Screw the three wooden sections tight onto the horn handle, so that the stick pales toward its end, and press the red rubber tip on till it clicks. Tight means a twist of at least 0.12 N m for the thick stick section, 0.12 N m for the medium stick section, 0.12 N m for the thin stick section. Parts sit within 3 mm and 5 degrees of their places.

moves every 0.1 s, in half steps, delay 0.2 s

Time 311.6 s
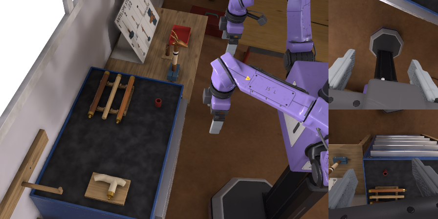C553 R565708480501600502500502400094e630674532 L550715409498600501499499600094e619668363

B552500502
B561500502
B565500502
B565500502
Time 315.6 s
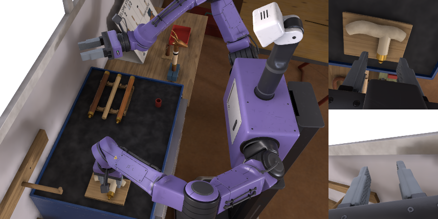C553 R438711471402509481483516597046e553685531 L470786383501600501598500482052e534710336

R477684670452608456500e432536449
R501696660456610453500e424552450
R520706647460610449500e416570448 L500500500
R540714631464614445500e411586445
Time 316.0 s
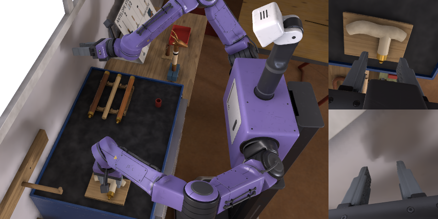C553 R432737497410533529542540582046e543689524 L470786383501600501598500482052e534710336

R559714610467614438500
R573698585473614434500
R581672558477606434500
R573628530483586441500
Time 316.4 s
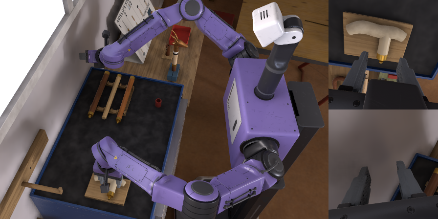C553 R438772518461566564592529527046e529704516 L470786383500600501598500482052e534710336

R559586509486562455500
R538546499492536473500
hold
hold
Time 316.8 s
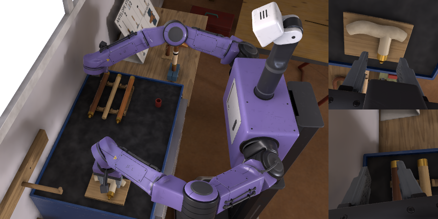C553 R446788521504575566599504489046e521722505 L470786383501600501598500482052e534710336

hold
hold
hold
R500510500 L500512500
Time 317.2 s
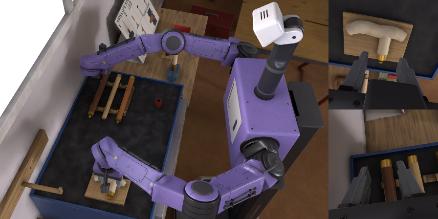C553 R448789521510576564599500484046e520724504 L470786383501600501598500482052e534710336

R504524502 L500526500
R509546507500502500500 L500556498
R511564511 L500576498500498500500e484536501
R509570513 L500582498
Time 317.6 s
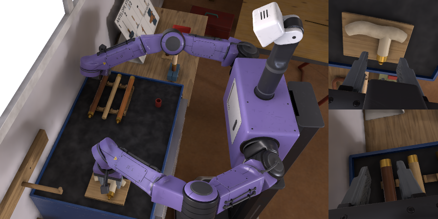C553 R448792521510576564599500484046e520725504 L470789383501600501598500482052e533711337

R507562510 L500572498500498500500
R503544508 L500550498
R500526504500500500500 L500532498
R500514502
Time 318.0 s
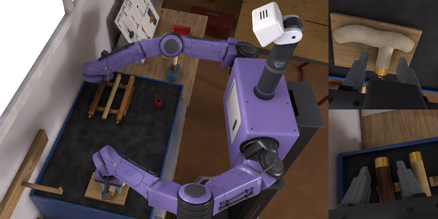C553 R449802523511576564599500483046e520730505 L470801383501600501599499483052e531717337

hold
L500502500
hold
R500500500500500500460 L500500500500500500460
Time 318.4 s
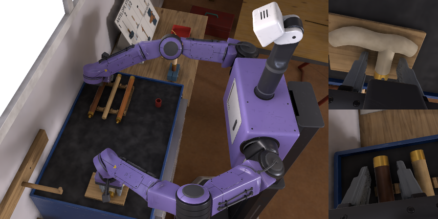C553 R449804523511576564599500483046e519732505 L470803383501600501599499483052e531717337

R500500500500500500460 L500500500500500500460
R500500500500500500465 L500500500500500500460
L500500500500500500490
L500500500500500500490
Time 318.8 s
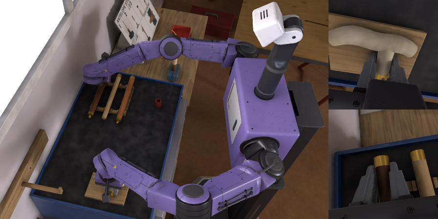C553 R449804523511576564599500483024e519732505 L470803383501600501599499483025e531718337

L500500500500500500490
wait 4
R500482500 L501440510508494503500
R500464498500498500500 L500388520521486506500e534464471
R496436496500482498500 L497372538541472513500e552468448
R495416490500464496500 L500392552562458517500e559496431
R497410482499442492500 L497418564580448518500e564520421
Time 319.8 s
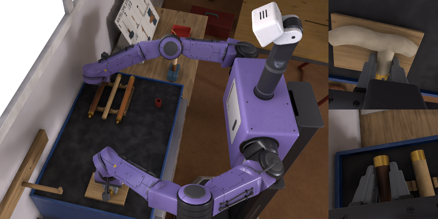C553 R449800523510575565599500485024e520729505 L469792385498600509599504489025e535714334

R500416470499424490500 L491430569590442517500e566538419
R505428459501412488500 L488432571595438515500
R510438451501408488500 L488430571597436510500
R517446440503406488500 L490428573597436506500
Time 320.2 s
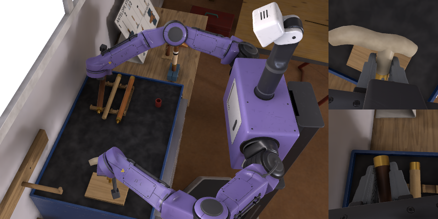C553 R449788521494575566599496514024e525712513 L469781394483589542598510516025e544717322

R521452432505406488500 L492426571598438500500
R520454426507404487500 L494428571598438496500
R520456424507404489500 L491428569600438492500
R518458422509404491500e554454544 L491432569599438486500
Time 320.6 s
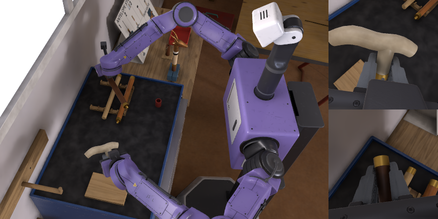C553 R452780513467575557579489560024e533699521 L467771406462559571586495550025e551723315

R520460422509406491500e552460544 L490434571599440482500
R522460422511406493500 L492438573598440476500
R524460422512406495500 L494446573596442472500
R524458422512404497500 L494454571596442468500
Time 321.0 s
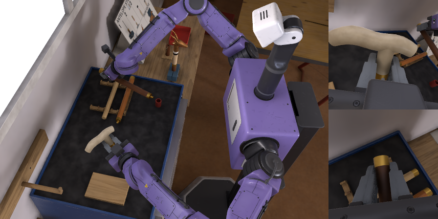C553 R455773502446575538539482590024e541693527 L465760418440523577565459563025e550725315

R526458422512404499500 L493462569594442467500
R528456422512404501500 L493468567591440463500
R528456422510404501500 L495476565591440461500
R530456421510404503500 L497482562587440461500
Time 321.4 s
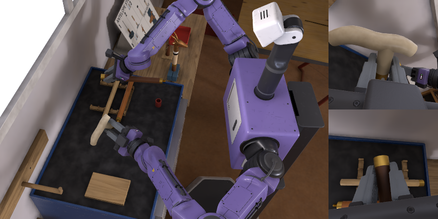C553 R458767491434574512489475596024e548691536 L464752429420500560537421548025e539726325

R530458423510404505500 L499488558583444461500
R534458421511404507500 L500494548568452469500
R536456421509404509500 L501498534550464476500
R538454419507404510500 L502500520529478486500
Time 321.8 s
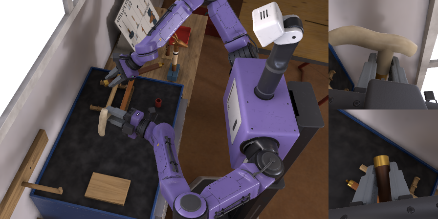C553 R462760480434573482444469577024e554694543 L462748438405497532508401513025e526728342

R538456421505406510500
R530462425505418510500
R519472434503434508500
R508484449500456504500
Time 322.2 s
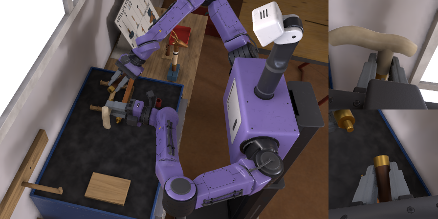C553 R466753467449571452414461534024e554700548 L462748441402501520499400497025e523729348

R501492464
L502500500500500500500
R499498490
hold
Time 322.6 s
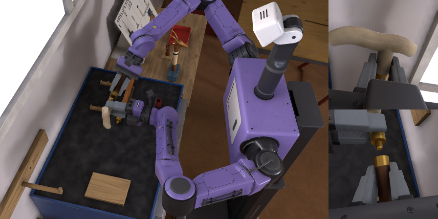C553 R467751460457571443410460517024e550703548 L462748441402501520499400497025e523729348

hold
hold
R500500500502500500500
hold
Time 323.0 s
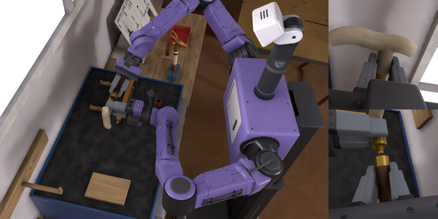C553 R466751460458570443410460517024e550703547 L462748441402501520499400497025e523729348

hold
R502498498500502500500
R502496496
R499496492
R499498490
R497498490
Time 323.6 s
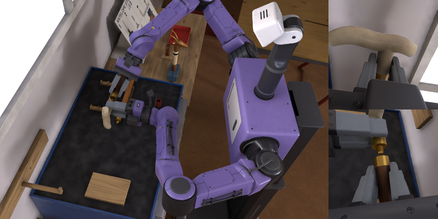C553 R466751459457571443410460518024e549702547 L462748441402501520499400497025e523729348

R499500490
R499500490
R499500490
R497500490
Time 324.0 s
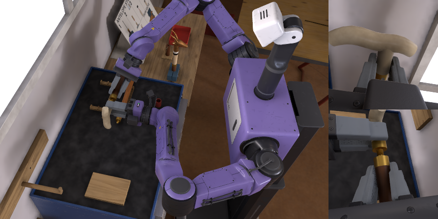C553 R466750458457571443410460518024e548702546 L462748441402501520499400497025e523729348

R497498490
R497498492
R500498494
hold
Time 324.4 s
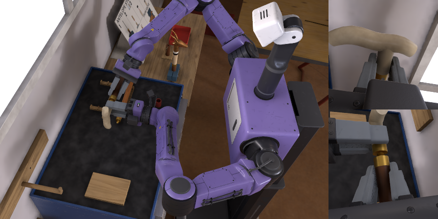C553 R466751456457570443410460518024e547702545 L462748441402501519499400497025e523729348

hold
R502498500 L502498500
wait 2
L500500500500500500500
hold
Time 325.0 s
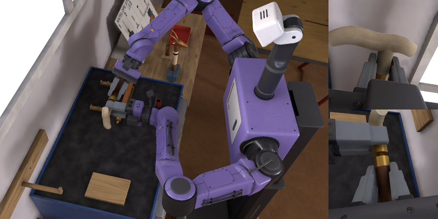C553 R466751456457571444410460518024e547702544 L462748441402501519499400497025e523728348

hold
R500500500499500486500
R502500500496500470500
R502500500493500456500
R502500500490500453500
R502500500490500451500
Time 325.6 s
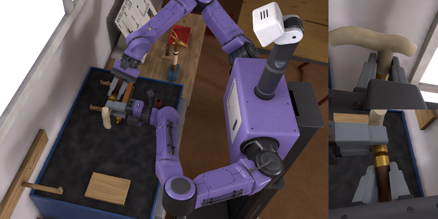C553 R466751456466574442406471518024e545703543 L462748441402501519498400496025e523729348

R504500500490500453520
R504498500491500465500
hold
hold
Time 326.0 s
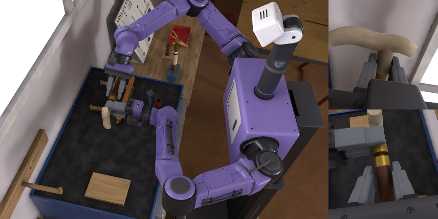C553 R466751456486577437402498519044e540706540 L462748441402501519498400497025e523729348

R502500502
R505500516500500502500
R509500535498500504500
R516502573495498510500
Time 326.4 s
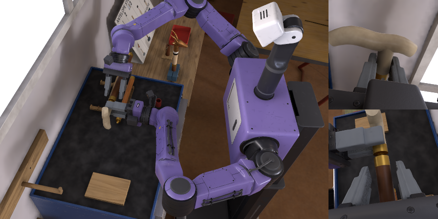C553 R466751456488576437402500519044e540706540 L462748441402501519498400497025e523728348

R523506611493498515500
R529508640491498519500
R534510656490498521500
R537510662490498521500
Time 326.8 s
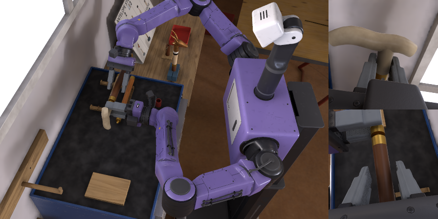C553 R469752473482573434402493519044e549711551 L462748441402501520498400497025e523729348

R534510656488498523500
R526506622474488528500
R519502585457478537500
R512498547441470545500
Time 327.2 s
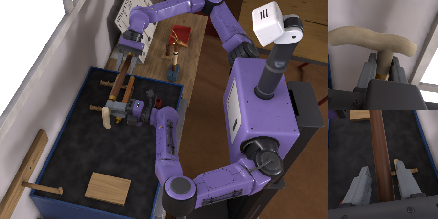C553 R474753494475566429403483518044e565721564 L462748441402501519499400497025e523729348

R506494528432468551500
R504490520426470556500
R501490518428476556500
R501490516438484549500e488540499
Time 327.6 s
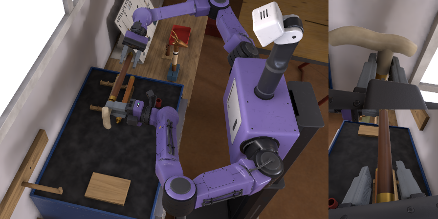C553 R475753499477533408407464510044e572730568 L462748441402501519498400497025e523728348

R499492512453490538500e488544497 Le500504498
R499494508e490538495
R500496504485498511500
hold
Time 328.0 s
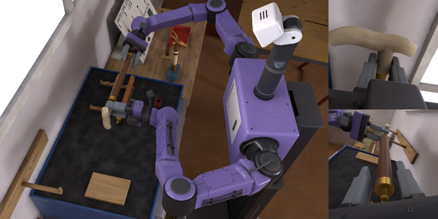C553 R475753501481501402417447516044e570737567 L462748441402501519498400497025e523729348

L502498500502500500500
hold
hold
R500498500
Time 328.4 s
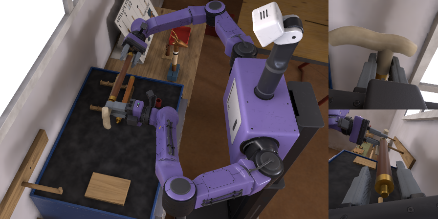C553 R475752501481498402418446517044e570738567 L462748441402501519498400497025e523729348

R500496500502498500472
hold
R502496498
hold
